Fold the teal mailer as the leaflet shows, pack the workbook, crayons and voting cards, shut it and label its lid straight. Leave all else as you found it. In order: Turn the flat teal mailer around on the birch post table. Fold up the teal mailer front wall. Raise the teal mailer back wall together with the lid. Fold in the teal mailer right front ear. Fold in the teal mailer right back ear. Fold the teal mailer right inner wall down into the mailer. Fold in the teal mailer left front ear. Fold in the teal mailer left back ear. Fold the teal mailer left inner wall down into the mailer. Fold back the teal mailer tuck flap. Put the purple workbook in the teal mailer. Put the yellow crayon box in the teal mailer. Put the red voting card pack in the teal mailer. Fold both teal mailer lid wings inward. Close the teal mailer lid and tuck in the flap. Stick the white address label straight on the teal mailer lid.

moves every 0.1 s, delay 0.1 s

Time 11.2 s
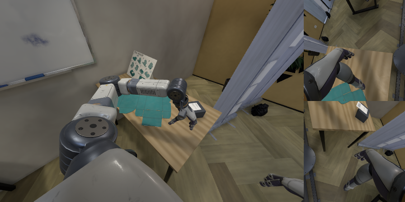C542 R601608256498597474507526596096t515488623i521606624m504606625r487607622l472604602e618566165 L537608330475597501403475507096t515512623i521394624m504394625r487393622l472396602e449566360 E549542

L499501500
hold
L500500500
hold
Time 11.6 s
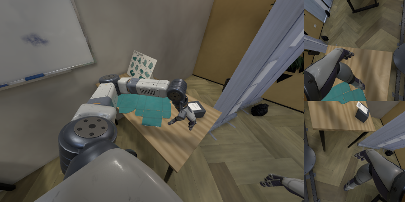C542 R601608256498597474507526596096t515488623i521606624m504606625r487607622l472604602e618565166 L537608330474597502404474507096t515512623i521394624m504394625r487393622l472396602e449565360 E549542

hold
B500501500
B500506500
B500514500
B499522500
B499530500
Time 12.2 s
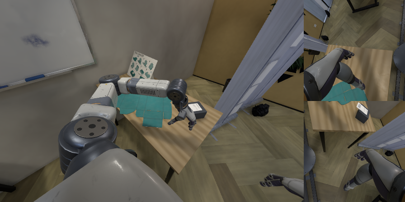C542 R601608257498597474506526596096t515488623i521606624m504606625r487607622l472604602e618565165 L536608330474597502404474507096t515512623i521394624m504394625r487393622l472396602e449566360 E549542

B499537500
B499543500
R499500501 B499549500
B498555500
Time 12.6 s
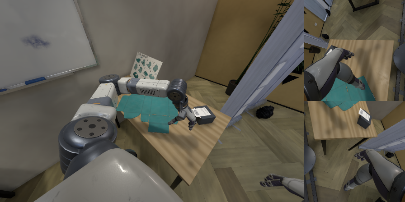C542 R601608256498597474507526596096t515488623i521606624m504606625r487607622l472604602e620565164 L537608330474597502404474507096t515512623i521394624m504394625r487393622l472396602e451566359 E549542

B498559500
B498563500
B498566500
B499569500
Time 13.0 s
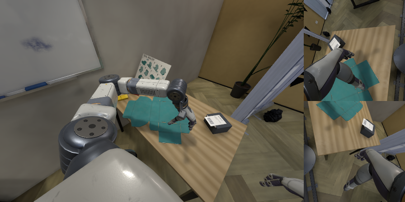C542 R601608256498597474507526596096t515488623i521606624m504606625r487607622l472604602e618566166 L537608330474597502404474507096t515512623i521394624m504394625r487393622l472396602e449565360 E549542

B498571500
B497571499
B498571499
B499569500
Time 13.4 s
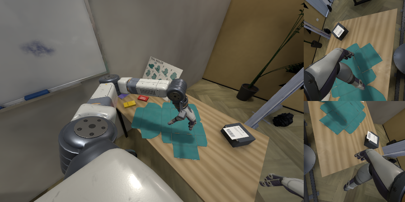C542 R601608256498597474507526596096t515488623i521606624m504606625r487607622l472604602e619566166 L537608330475597502404474507096t515512623i521394624m504394625r487393622l472396602e450565360 E549542

B498567500
B498565500
B499561500
B498557500
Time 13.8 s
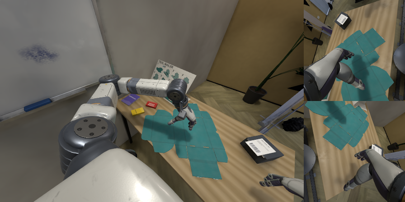C542 R601608256498597474507526596096t515488623i521606624m504606625r487607622l472604602e619566165 L537608330475597502404474507096t515512623i521394624m504394625r487393622l472396602e449565360 E549542

B498551500
B499545500
B499539500
B499532500
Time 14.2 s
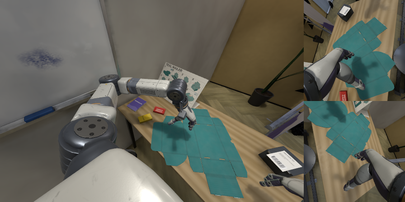C542 R601608256498597474507526596096t515488623i521606624m504606625r487607622l472604602e619565165 L537608330475597502404475507096t515512623i521394624m504394625r487393622l472396602e449565360 E549542

B499526500
B499518500
B500510500
hold
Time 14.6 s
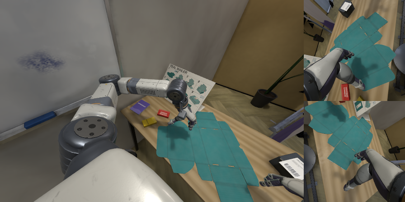C542 R601608256498597474507526596096t515488623i521606624m504606625r487607622l472604602e619565165 L537608330475597502404475507096t515512623i521394624m504394625r487393622l472396602e450565359 E549542

hold
hold
hold
hold
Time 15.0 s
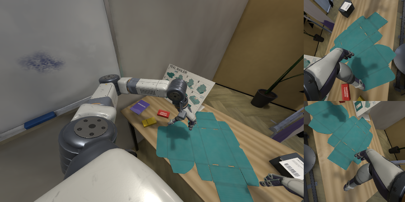C542 R601608256498597474507526596096t515488623i521606624m504606625r487607622l472604602e618566166 L537608330474597502404474507096t515512623i521394624m504394625r487393622l472396602e449566361 E549542

hold
hold
hold
hold
